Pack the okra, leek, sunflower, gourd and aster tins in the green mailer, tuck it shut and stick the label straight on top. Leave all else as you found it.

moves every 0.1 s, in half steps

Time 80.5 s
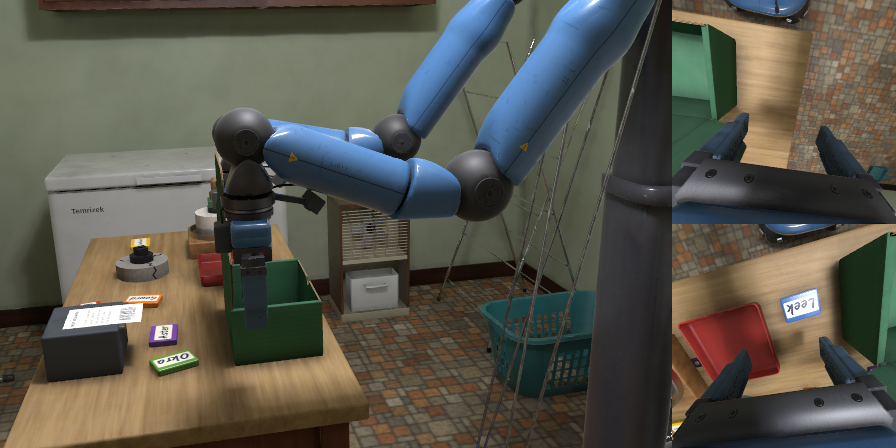C515 R450603575500600500516500401094e529550587 L471589465500600500516500401094e547550479

R500500500500500500496
R517502495499498503500
R542504487499496507500
R564508477498494512500
R579512471497492519500
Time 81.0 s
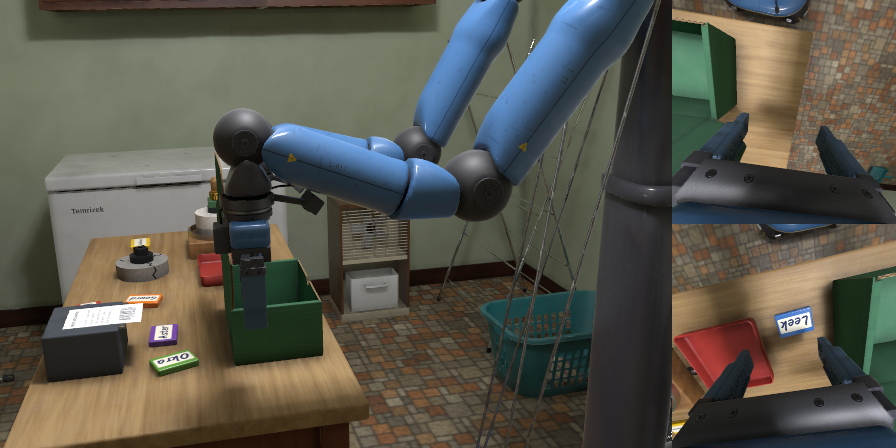C515 R460604571493600499520500402090e539556587 L470589465500600500517500401094e547550478

R559510475494490522500
R516506482494490522500
R492504491497494514500
R492502497498498505500
hold
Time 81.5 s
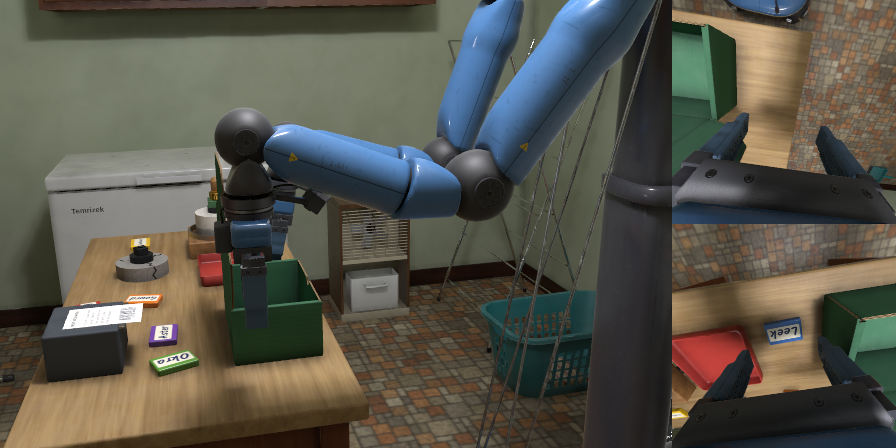C515 R464606568480598495526500403090e553562588 L470589465500600500517500401094e547550478

hold
hold
hold
hold
R496528500500498500489
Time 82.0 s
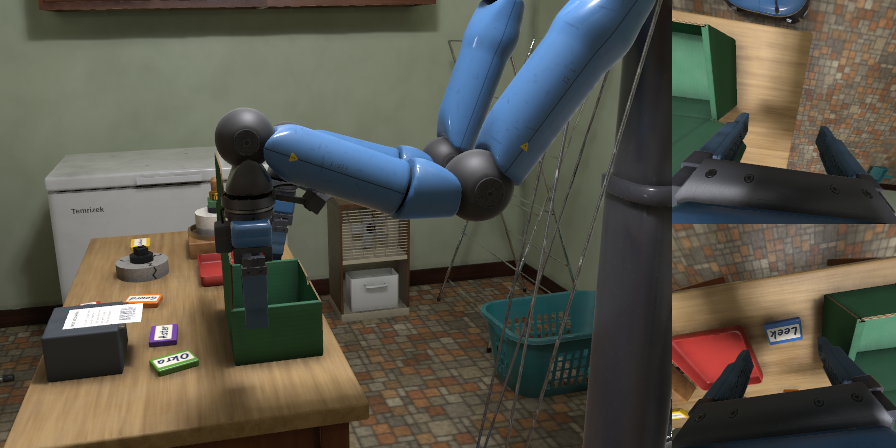C515 R464606568480598494526500403090e553562588 L471589465500600500516500401094e547550478

R492554497
R491564495
R491562495
R494550496
R497534499
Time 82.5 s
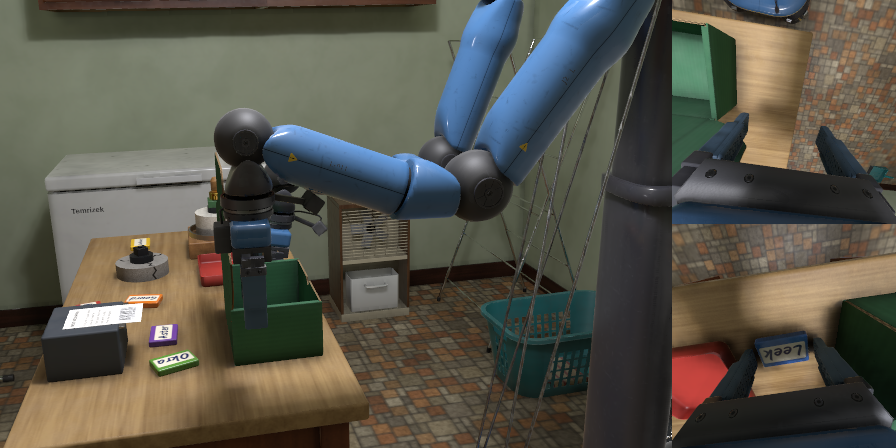C515 R462622567480598494526500404079e552562588 L471589465500600500517500401094e547550478

R500518500
hold
R500510500500500500479
hold
hold
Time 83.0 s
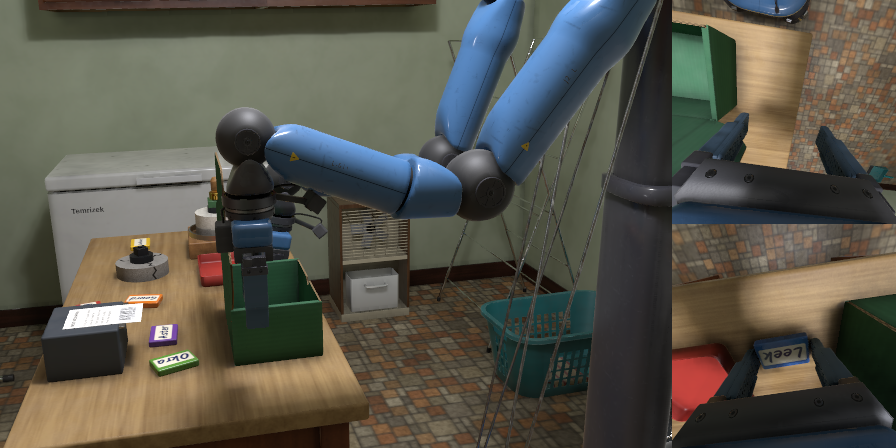C515 R462622567479598494526500404066e552562588 L471589465500600500516500401094e547550478

hold
hold
hold
L498500501
R500510500500500500490
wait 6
R502480499
R504448498502500499500
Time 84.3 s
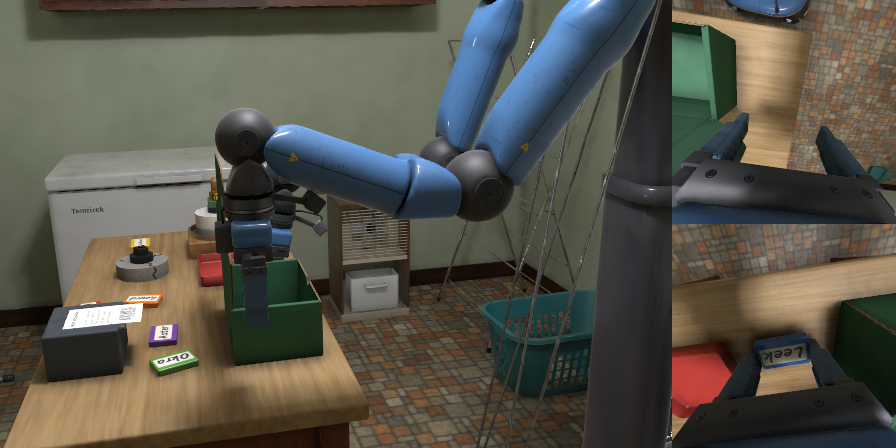C515 R462619567479598495526500404065e552562588 L471589465500600500517500401094e547550478

R502410488506498498500
R501390476507496497500
R497380467510496498500
R495384458512496497500
R496408434510496498500
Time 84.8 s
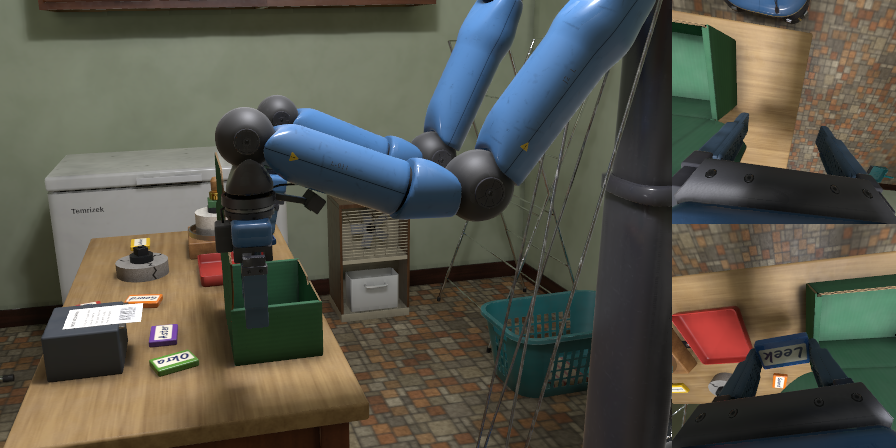C515 R462590558481598502530508405065e546559583 L471589465500600500517500401094e547550478

R499442409507498501500
R505494398504502505500
R510540396498506505500
R514562401494506507500
R516558411492506506500
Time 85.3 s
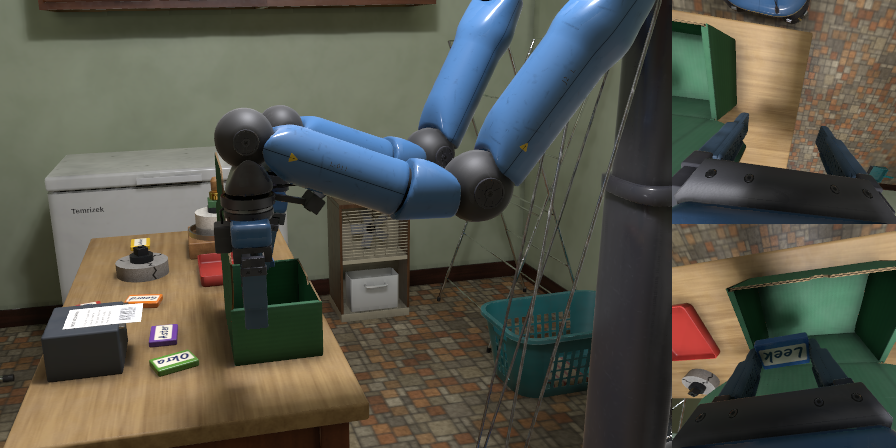C515 R464593533478597504527510404065e543555571 L471589465500600500517500401094e547550479

R521530432485508500500
R523502458482510494500
R516494480489506494500
hold
R500498500
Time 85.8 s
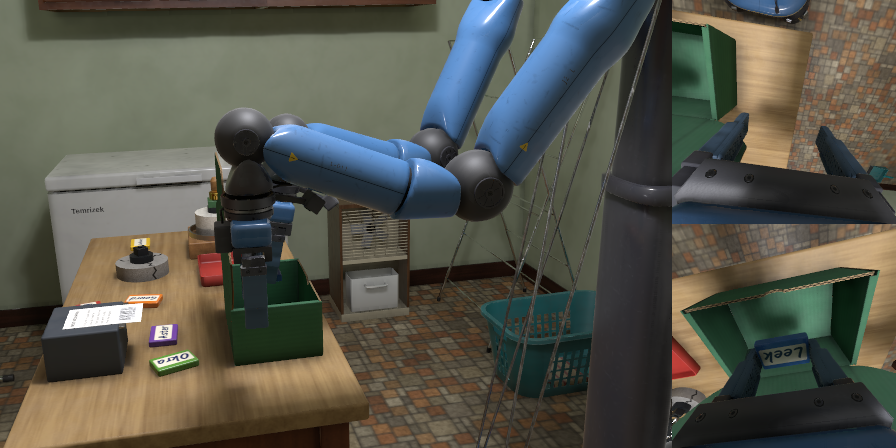C515 R468597523480598496521500402065e544555569 L471589465500600500516500401094e547550479

hold
hold
R502526499
R504554498
R504574498
R504580498
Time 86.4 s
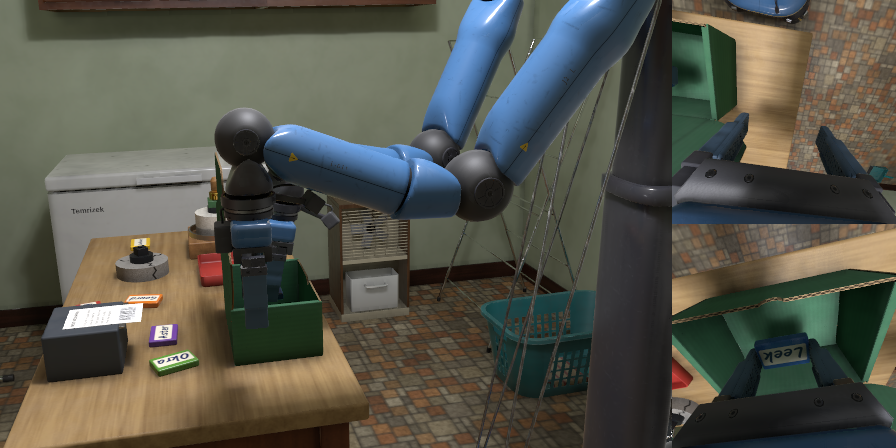C515 R468607522480598496521501402065e545556570 L471589465500600500517500401094e547550479

R504570498
R502552499498498501500
R502536499
R503526501500500500515
hold
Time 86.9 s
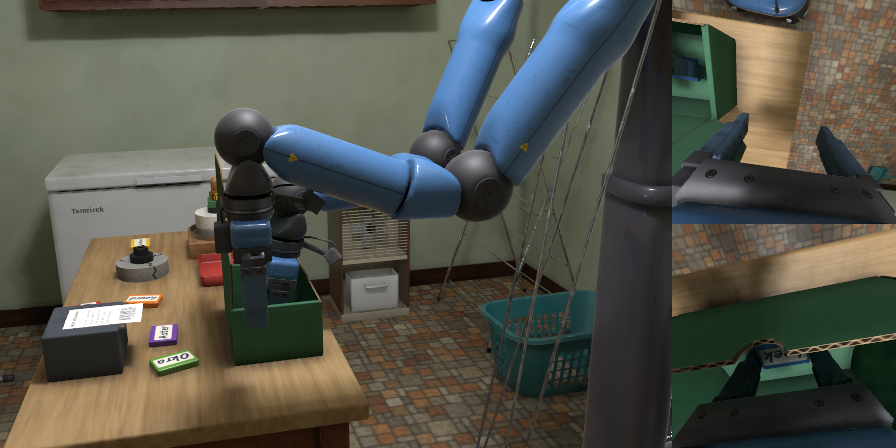C515 R469621522480598496522500402065e546556570 L471589465500600500517500401094e547550479

R500502500
hold
hold
hold
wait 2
R500494500 L500494500
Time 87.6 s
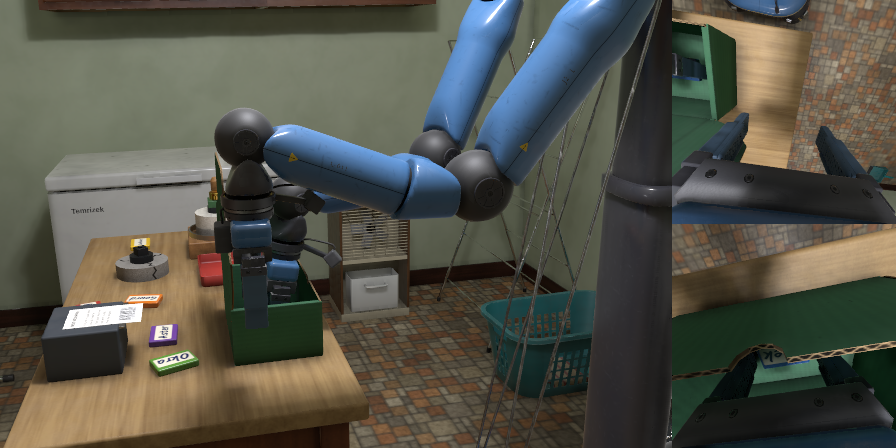C515 R469621522480598496522500402080e546556570 L471589465500600500517500401094e547550479

R500482500e503484501 L500482500e500482500
R500466500e503466501 L500466500e500466500
R500454500e503458501 L500454500e500458500
R503450501e503460501 L503450501e498458501
R502452499e503460501 L502452499e500458500
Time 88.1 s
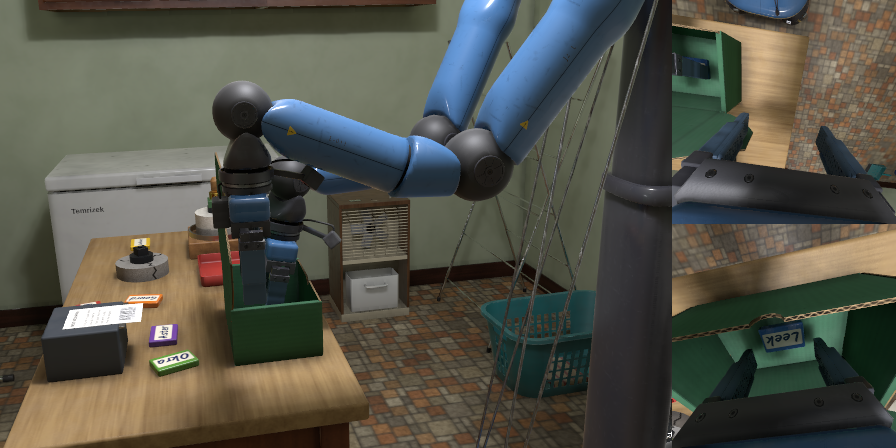C515 R469611522480598496522500402080e546548570 L471579465500600500517500401094e546542478

R500462500e500460500 L500460500e500460500
R500476500e500460500 L500474500e503462501
R500490500
hold
hold
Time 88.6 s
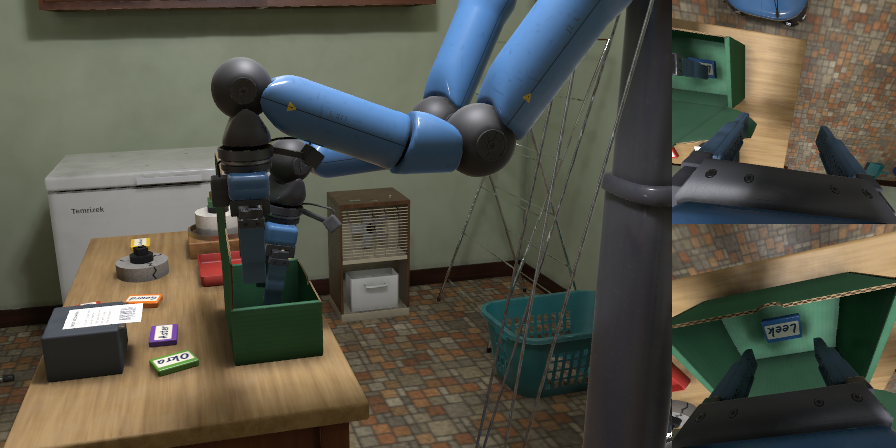C515 R469606522480598496522500402080e546541570 L471574465500600500516500401094e547535478

hold
hold
R502468504 L517508495498496505500
R504442514500498500490 L534518488498492510500
R513446551500494500500 L538520486498492510500
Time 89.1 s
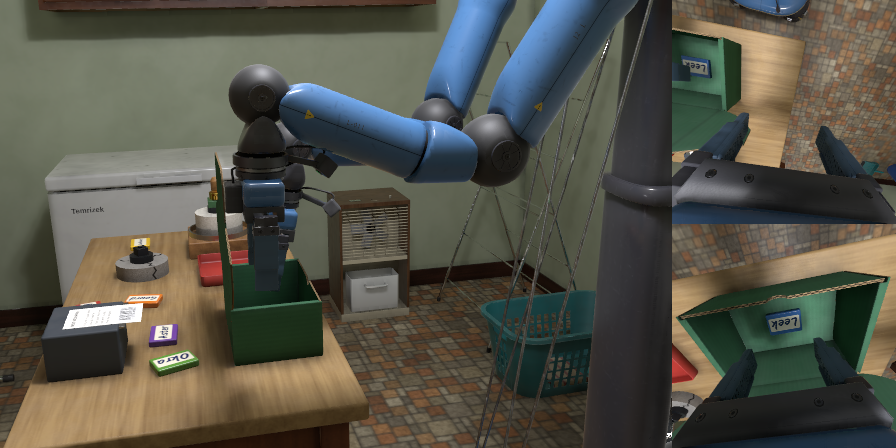C515 R469598524480598495523500403079e547542571 L475576463496600499520500402094e552538479

R526466591500492500500 L532516489497494508500
R531484615499490498500 L519508494498496505500
R531496624501486497500 L504502500
R532500626501486497500 L499500503
R531500624501488497500
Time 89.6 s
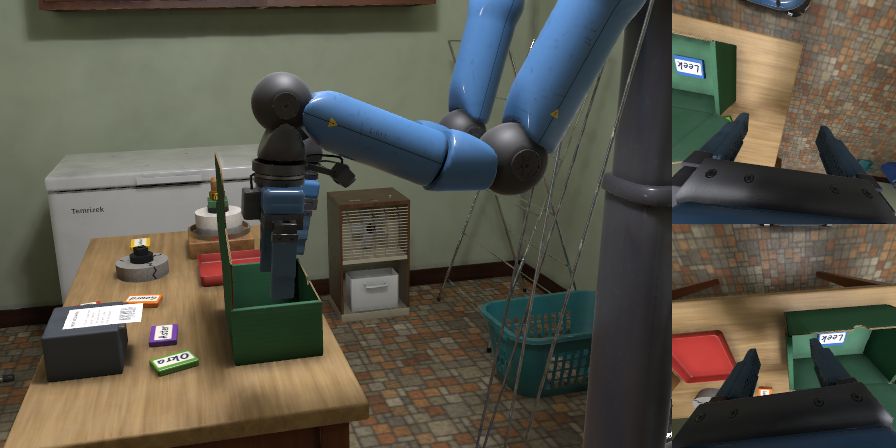C515 R478595557482598493534499406070e561549586 L478578462492600498523499403094e558541479

R533500623501488497500
R534500622501486497500
R534500622501486497500
R533500625501488497500
R532500626502488499500
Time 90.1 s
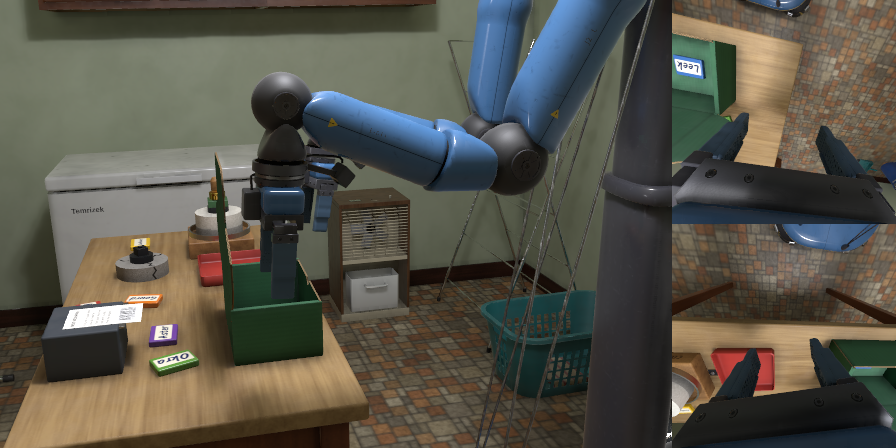C515 R487595590485598491545498411070e573551594 L479578462493600498523499403094e558541479

R532500626502486499500
R533500623503486497500
R531498624503488497500
R532498626501488497500
R532500626501488497500
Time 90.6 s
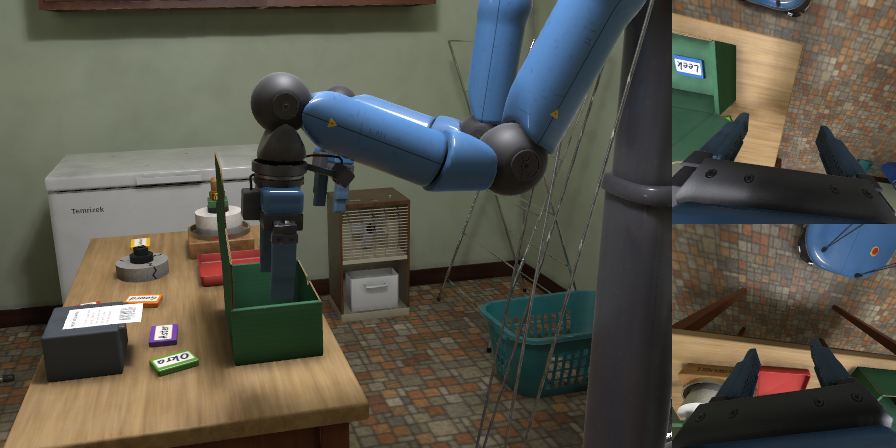C515 R495594624488599489556498417070e574551597 L478578462493600498523499403094e558541479

R533500625503488497500
R532498626503486497500
R532500626501486497500
R533500625501488497500
R532498627502488499500
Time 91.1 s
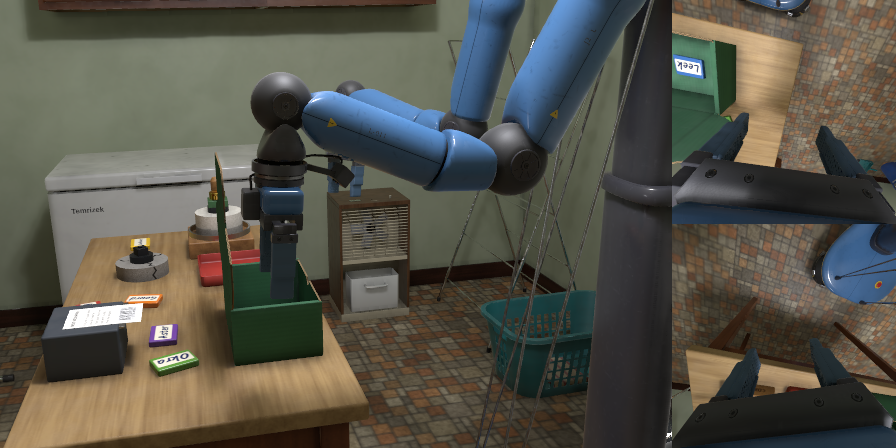C515 R503594655491599488565497424070e566549608 L478578462493600498523499403094e558541479

R532498626502486499500
R532498621503488497500
R529498614503488497500
R524498592501490497500
R517498565502494499500
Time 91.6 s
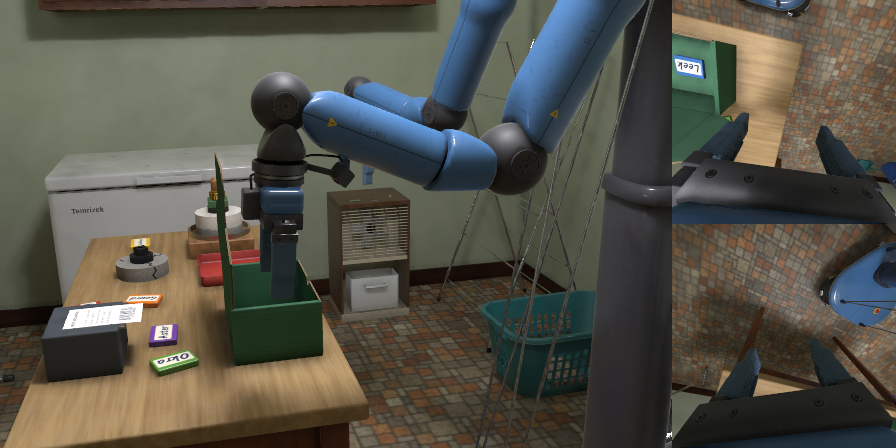C515 R512594687494599487573496432070e559543626 L478578462493600498523499403094e558541479

R508498534
hold
hold
hold
hold
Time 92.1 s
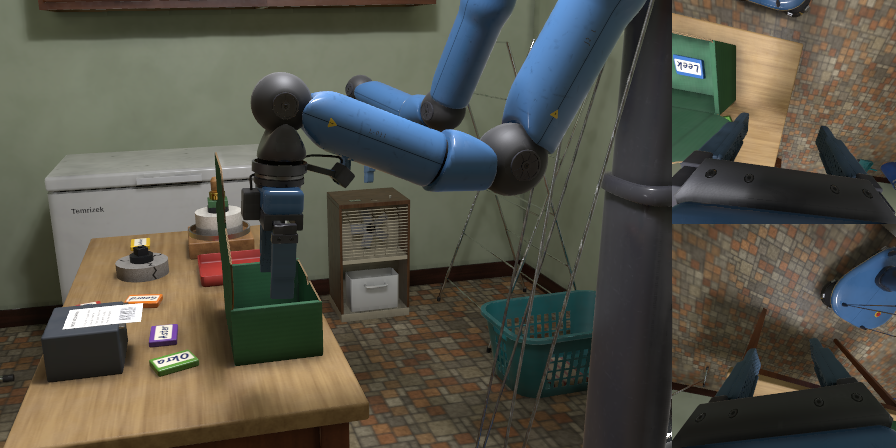C515 R512594689494599488574496433070e558541629 L478578462493600498523499403094e558541479

B500496504
B501490512
B502482521
B503475528
B503468535
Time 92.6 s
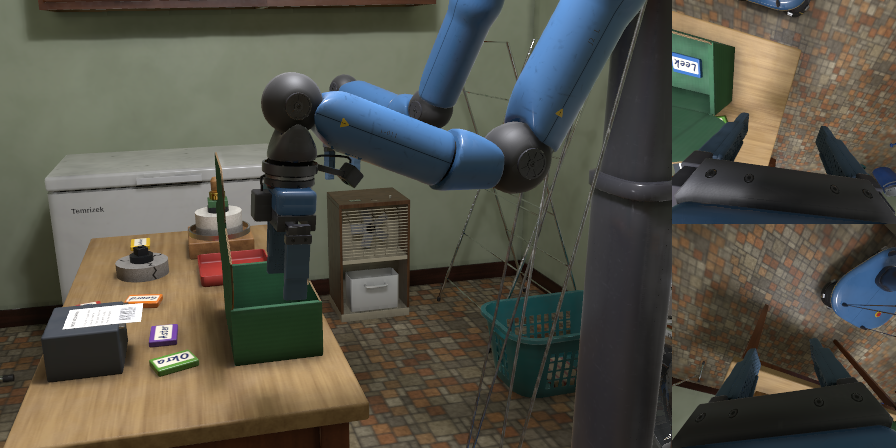C515 R500593690495599488578497438070e552541633 L482578461493600497529500404094e560541483

B504462542
B505457548
B506453553
B506449557
B507446561
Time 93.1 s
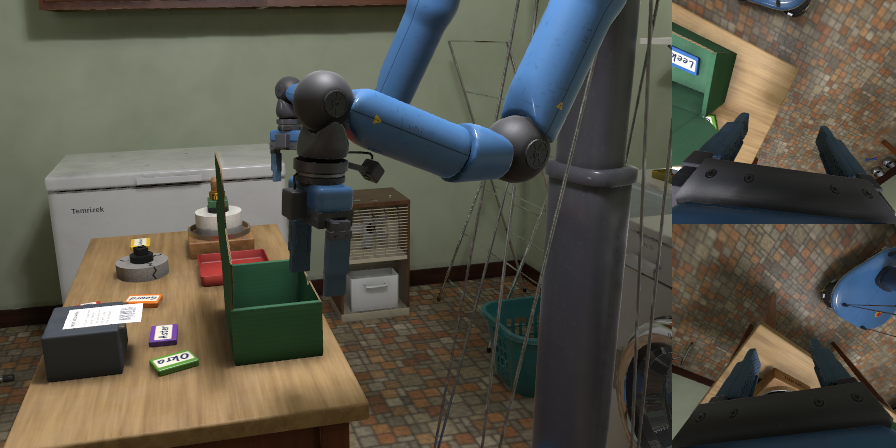C515 R464593690497599487589497455070e528541644 L493578462493600496548499412094e564541498

B508445563
B508444564
B508444564
B507444563
B507446560
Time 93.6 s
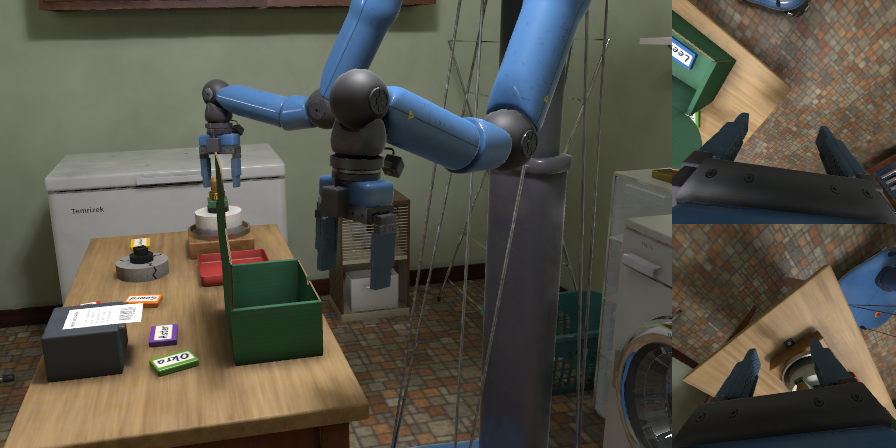C515 R422594680501599487597496478070e495541650 L505578466495600494568499427094e566541518

B506449557
R502500499 B506453553
B505458548
B505463543
B504469536
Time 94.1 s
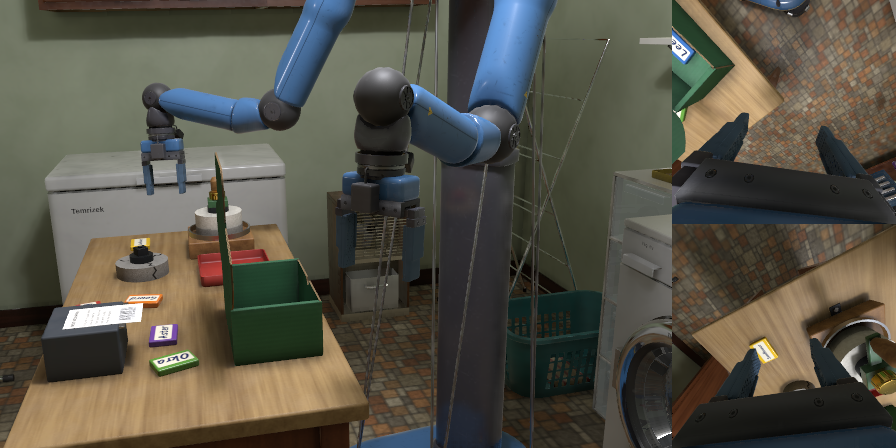C515 R391594665503599487600496497070e468541649 L513578471496600493580499441094e563541534

B502475528
B501482520
B501489513
hold
hold
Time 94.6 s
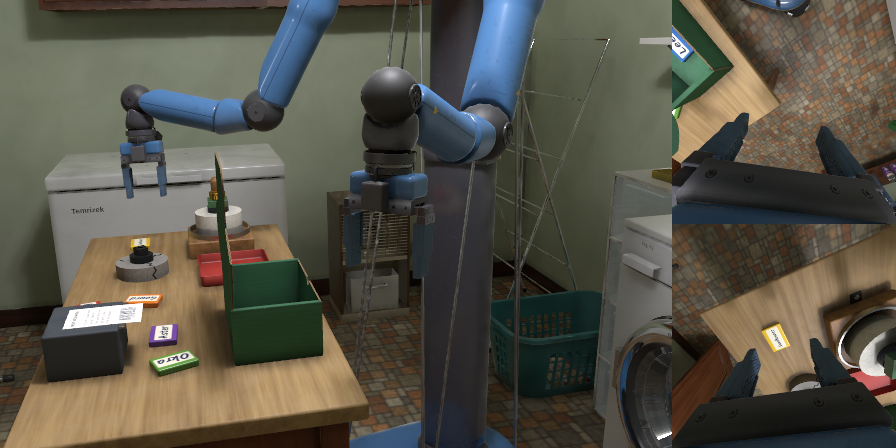C515 R383594660504599488600496502070e458541648 L515578472496600493584499445094e562541539

hold
hold
hold
hold
hold
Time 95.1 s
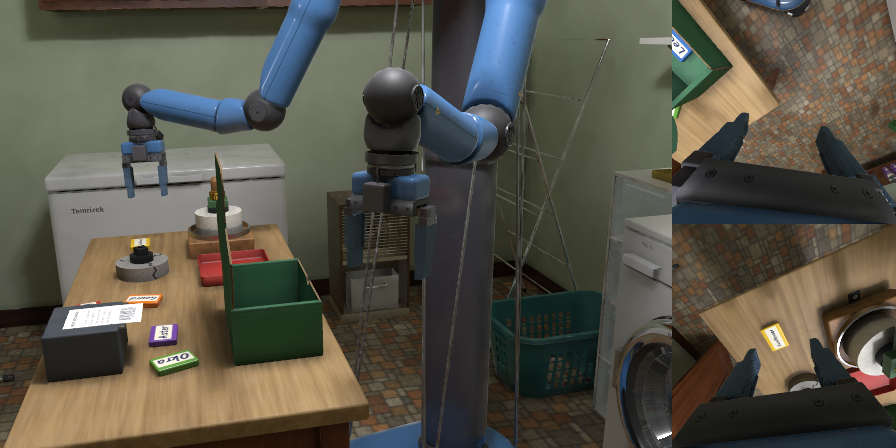C515 R384594660504599488600496502070e459541648 L516578472496600493584499445094e562541539

hold
R493522490496490502500
R484548478492480501500
R479572470490474502500
R475588467489470505500
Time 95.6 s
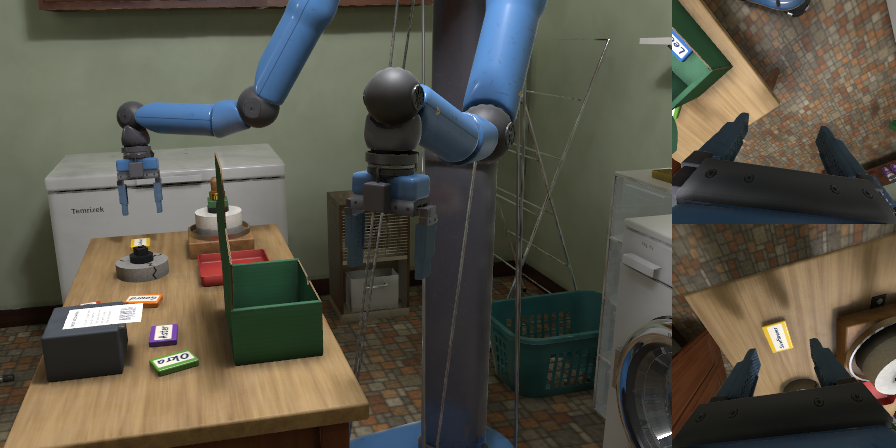C515 R380606655505598482598498518070e455539648 L516578472496600493584499445094e562541539

R483584475493480503500
R493568488496492502500
R499550494
R503536497
R501518497
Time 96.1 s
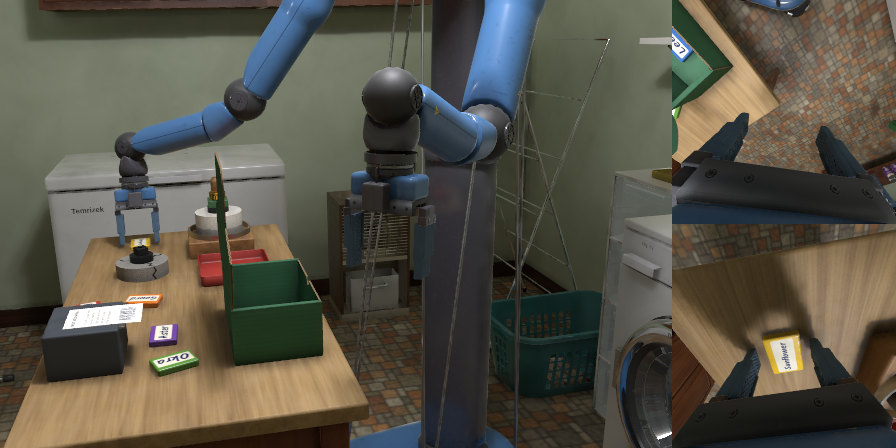C515 R378622652506598480597500525070e448535648 L516578472496600493584499445094e562541539

hold
hold
R500500500500500500468
hold
hold
hold
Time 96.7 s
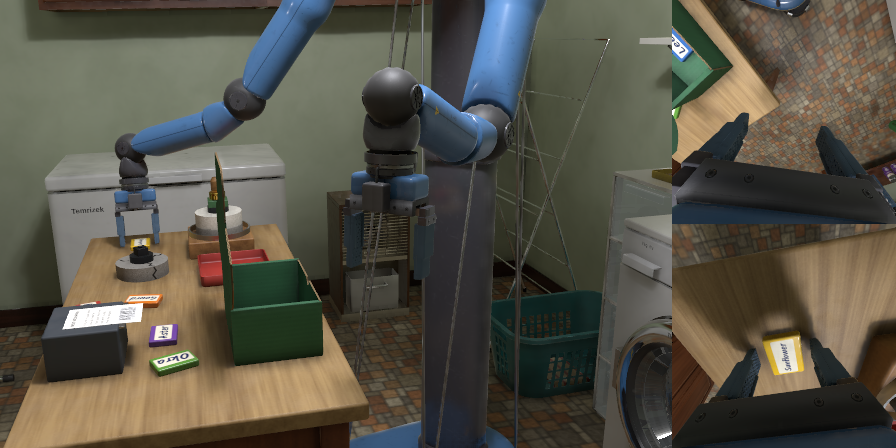C515 R378622652505598480597500525070e448535648 L516578472496600493584499445094e562541539

hold
hold
hold
hold
hold
R500498500500500500490
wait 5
R501500502
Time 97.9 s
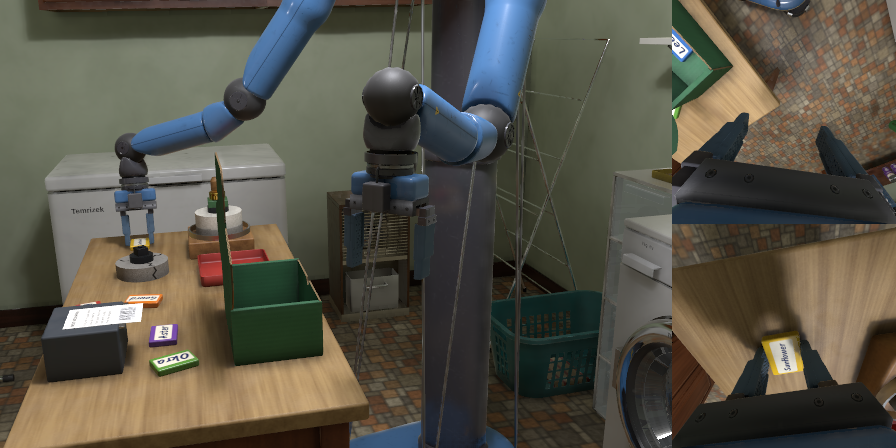C515 R378622652505598480597500525045e448535648 L516578472496600493584499445094e562541539

R503496501
R504472498
R510446493503502501500
R530440474507508501500
R554448453511512500500
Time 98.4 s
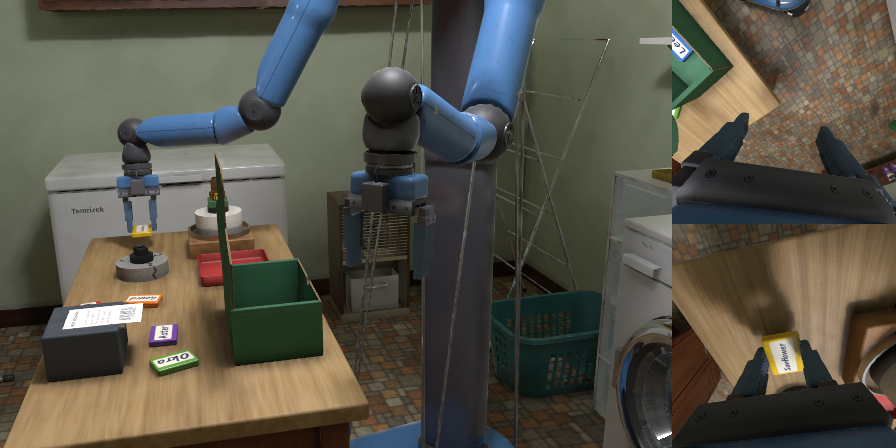C515 R383611648504599483598500521045e457540645 L516578472496600493584499445094e562541539

R571456437513514501500
R582462426515518500500
R586466420515520500500
R585468418513520501500
R587470419510520502500
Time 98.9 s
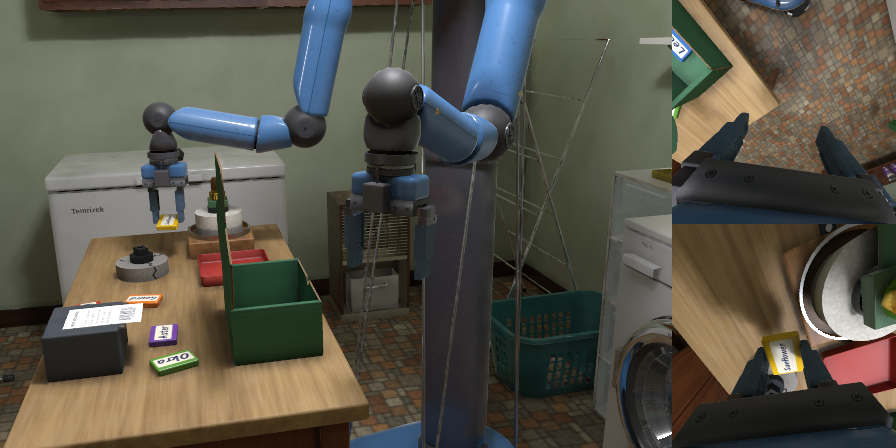C515 R405601627500600497600500504045e482550637 L516578472496600493584499445094e562541539

R587472419505520502500
R589474417499520503500
R588474415493522503500
R587476413486522504500
R588478411481522506500
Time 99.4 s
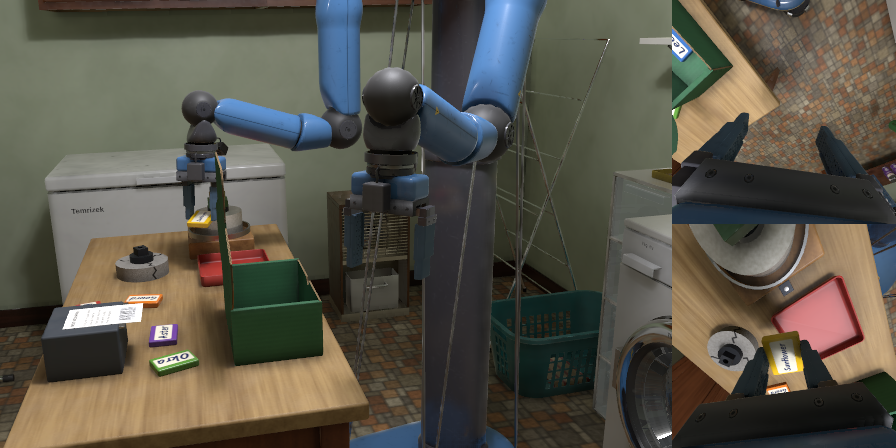C515 R429594604495600493599504483045e502551639 L516578472496600493584499445094e562541539

R588480411476522506500
R587480409473522507500
R583482404473522507500
R580486401476524506500
R571490396479524502500
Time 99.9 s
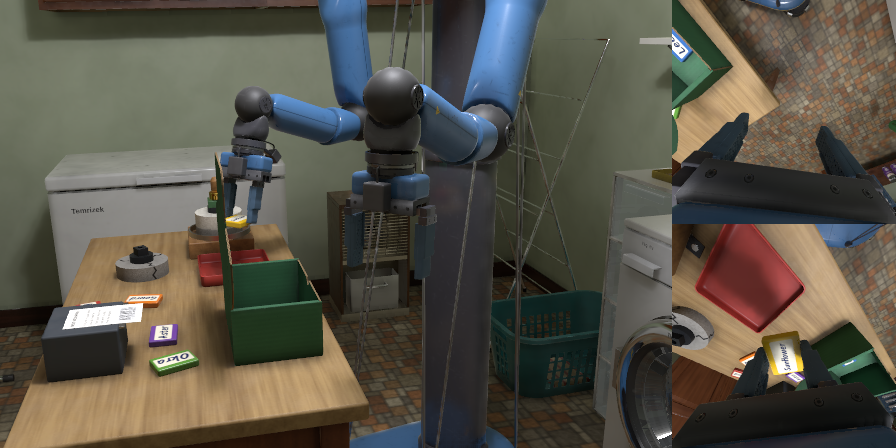C515 R452589578484595474592505461045e513549652 L516578472496600493584499445094e562541539

R562496391483524501500
R553502384490526498500
R545506381496526495500
R534512381501526493500
R527516380507526491500
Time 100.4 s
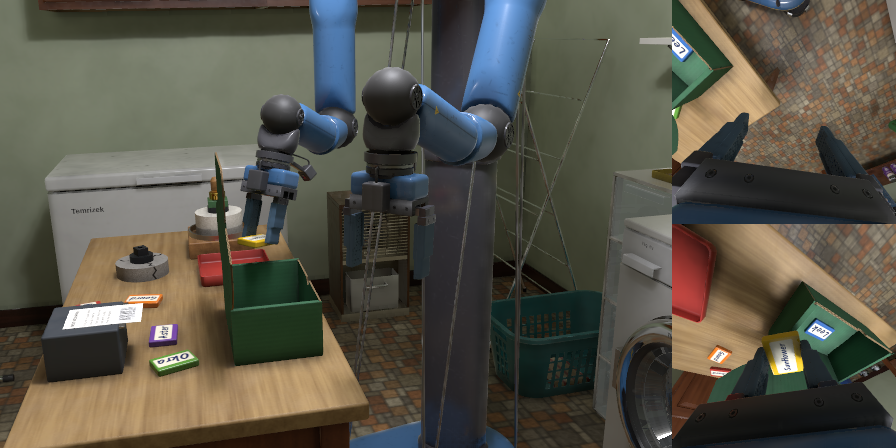C515 R464591547480595475580501440045e500551640 L516578472496600493584499445094e562541539

R523516384509524490500
R517516391509522490500
R512514410509518490500
R509510435508514492500
R507504465503508497500
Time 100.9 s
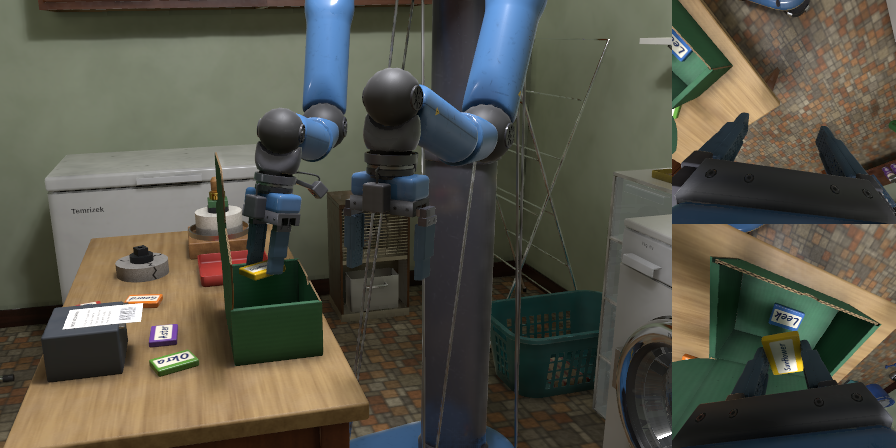C515 R468595523484598486568501427045e493547610 L516578472496600493584499445094e562541539

R503500488
hold
hold
hold
hold
